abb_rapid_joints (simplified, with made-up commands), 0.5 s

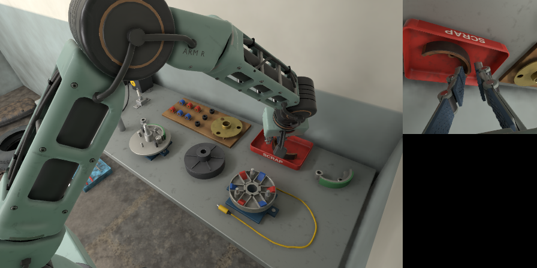R joints 5 40 -9 93 50 40 -92, 662 -20 49, 38 33 -87, -68 74 -1, 20. Torso joints 331. Camera 164 -288 588, 47 57 -68, 71 -70 -10
MoveAbsJ [5.4,40.0,-9.3,92.5,50.1,39.7,-91.8], v10, fine, tool0;
g_MoveTo 20.2;
Set_torso [331.0];

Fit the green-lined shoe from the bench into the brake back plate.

MoveAbsJ [-1.4,33.0,-14.2,91.5,36.7,41.4,-90.3], v150, fine, tool0;
g_MoveTo 28.3;
